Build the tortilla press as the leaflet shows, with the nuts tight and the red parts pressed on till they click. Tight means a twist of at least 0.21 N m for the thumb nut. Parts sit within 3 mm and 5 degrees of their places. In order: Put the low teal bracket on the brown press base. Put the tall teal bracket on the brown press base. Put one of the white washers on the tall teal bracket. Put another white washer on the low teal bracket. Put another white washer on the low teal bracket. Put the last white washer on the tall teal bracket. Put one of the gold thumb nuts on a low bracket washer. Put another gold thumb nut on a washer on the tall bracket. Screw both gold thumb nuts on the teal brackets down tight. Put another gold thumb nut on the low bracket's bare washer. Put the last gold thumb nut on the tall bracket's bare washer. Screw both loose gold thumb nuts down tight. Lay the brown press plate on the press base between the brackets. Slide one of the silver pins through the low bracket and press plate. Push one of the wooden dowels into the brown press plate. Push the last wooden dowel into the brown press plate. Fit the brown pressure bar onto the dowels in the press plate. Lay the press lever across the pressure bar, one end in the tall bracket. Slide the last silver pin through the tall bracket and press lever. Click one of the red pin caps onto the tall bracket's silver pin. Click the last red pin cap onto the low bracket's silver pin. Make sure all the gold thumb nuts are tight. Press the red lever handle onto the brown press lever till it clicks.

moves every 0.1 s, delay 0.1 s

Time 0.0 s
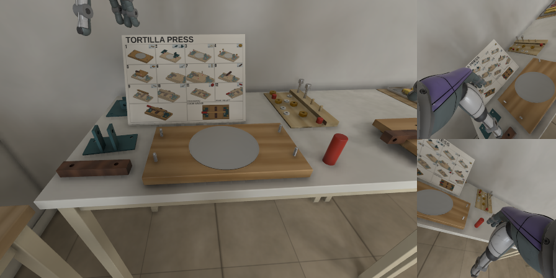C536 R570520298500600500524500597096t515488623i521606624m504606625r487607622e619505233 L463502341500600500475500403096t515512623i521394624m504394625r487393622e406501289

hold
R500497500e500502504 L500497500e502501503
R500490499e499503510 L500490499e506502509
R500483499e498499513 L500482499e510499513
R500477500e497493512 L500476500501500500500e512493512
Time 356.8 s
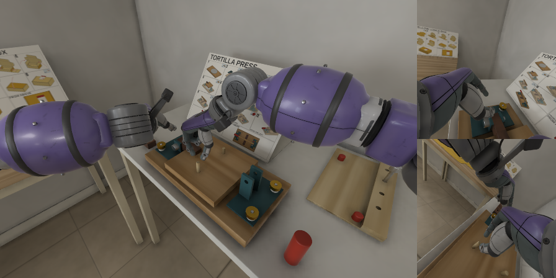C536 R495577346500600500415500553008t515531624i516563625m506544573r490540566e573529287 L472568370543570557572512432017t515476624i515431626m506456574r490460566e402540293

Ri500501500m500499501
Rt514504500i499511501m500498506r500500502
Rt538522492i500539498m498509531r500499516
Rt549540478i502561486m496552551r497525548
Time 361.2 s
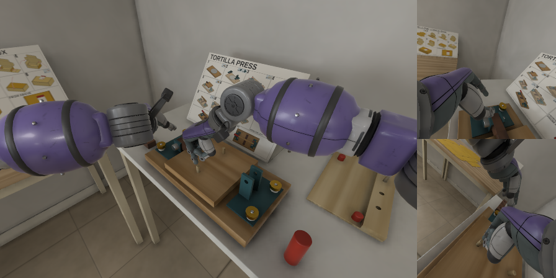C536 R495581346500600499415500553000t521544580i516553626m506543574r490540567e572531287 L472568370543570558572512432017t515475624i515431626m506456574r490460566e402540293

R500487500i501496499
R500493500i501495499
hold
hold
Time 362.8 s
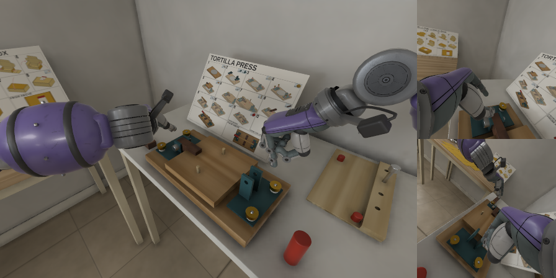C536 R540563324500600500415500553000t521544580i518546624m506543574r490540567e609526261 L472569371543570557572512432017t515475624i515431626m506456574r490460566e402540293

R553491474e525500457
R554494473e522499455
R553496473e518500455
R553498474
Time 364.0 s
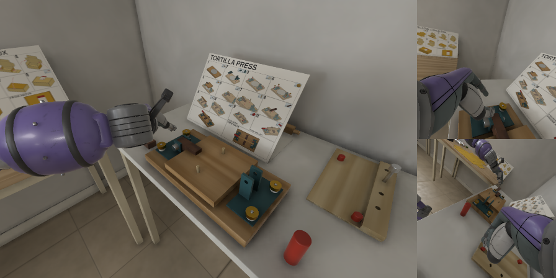C536 R597561296500600500415500553000t521544580i518546624m506543574r490540567e626528215 L472568370543570557572512432017t515475624i515431626m506456574r490460566e402540293

hold
hold
Lt500504501i500494501m500500504
Lt500515502i502483502m499498520
Lt500527501i505473501m498477542
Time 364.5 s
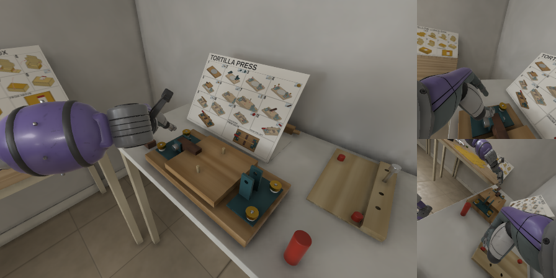C536 R597561296500600499415500553000t521544580i518546624m506543574r490540567e627528215 L472568370543570557572512432018t515476624i515430626m506456575r490460566e402540293

Lt500531498i507471498m499445545
Lt500523497i506480496m501446529
Lm502462508
Lm502482500
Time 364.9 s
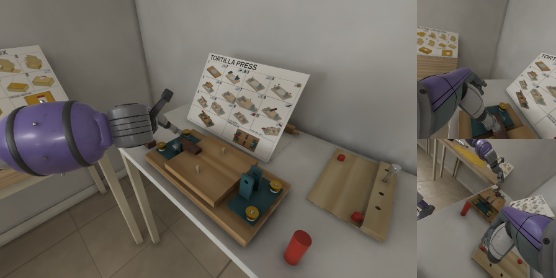C536 R597561296500600499415500553000t521544580i518546624m506543574r490540567e627528215 L472568370543570557572512432088t515508624i522398626m505411625r490460566e402540293

hold
B501501500
Lm500499500 B506503500
B515508500
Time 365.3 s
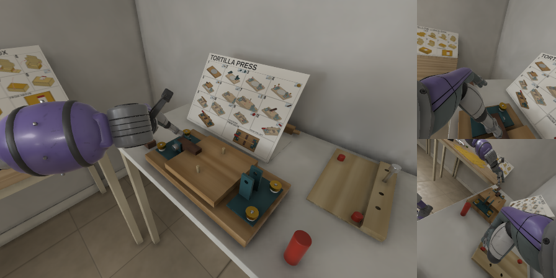C536 R597561296500600500415500553000t521544580i518546624m506543574r490540567e626528215 L472568370543570558572512432096t515512623i523398625m507394625r490460566e402540293

B525513501
B536519501
B544523501
B550526501
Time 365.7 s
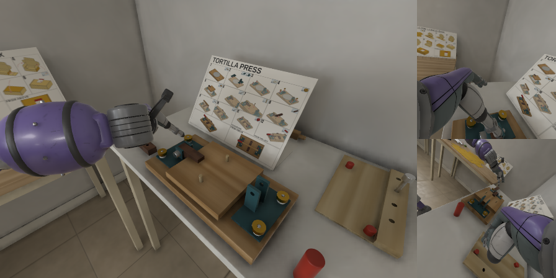C536 R597561296500600500415500553000t521544580i518546624m506543574r490540567e626528216 L472568371543570558572512432096t515512623i523398625m507394625r490460566e402540294

B554529501
B558531501
B558530501
B554528502
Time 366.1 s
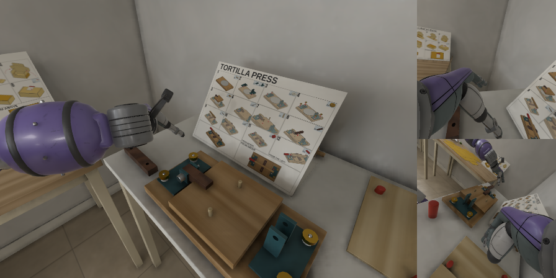C536 R597561296500600500415500553000t521544580i518546624m506543574r490540567e626528216 L472568371543570558572512432096t515512623i523398625m507394625r490460566e402540294

B551527502
B544523501
B536519500
B528515500
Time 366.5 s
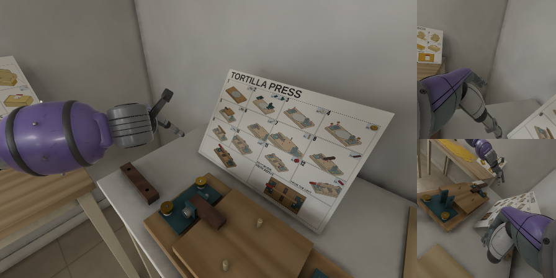C536 R597561296500600499415501553000t521544580i518546624m506543574r490540567e627528215 L472569370543570557572512432096t515512623i523398625m507394625r490460566e403540292

B517509501
B507504501
hold
hold
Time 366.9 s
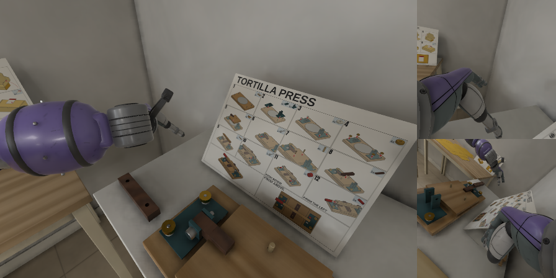C536 R597561296500600499415501553000t521544580i518546624m506543574r490540567e627528214 L472569370543570557572512432096t515512623i523398625m507394625r490460566e403540292

hold
hold
hold
hold
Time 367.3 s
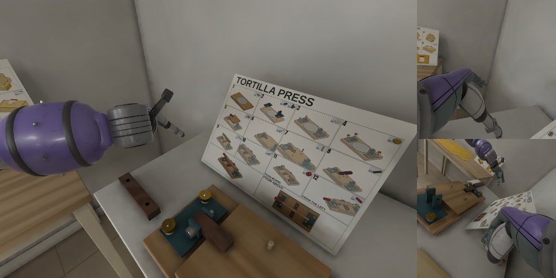C536 R597561296500600499415500553000t521544580i518546624m506543574r490540567e627528215 L472569370543570557572512432096t515512623i523398625m507394625r490460566e402540293

hold
L495505492496510503500t500495501i501504500m500506500
L489511484492520507500t500489501i501509500m500512500
L485512479491526510500t500487501i501508499m500512500
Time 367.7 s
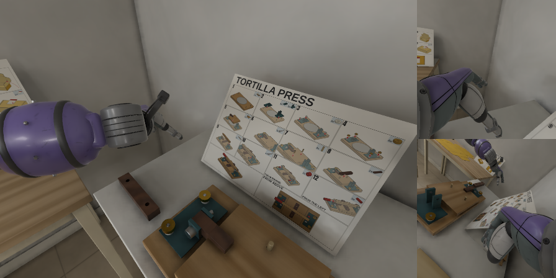C536 R597561296500600499415500553000t521544580i518546624m506543574r490540567e626528215 L471570368546573550565511424095t515509624i523402627m507397625r490460566e400539291

L487512479491528511500t500487500i500505498m500512500
L489511481493527512500t500488500i500506499m500512500
L490510483494526512500t500487500i500511500m500512500
L491509485495525511500t500494500i500512500m500506500
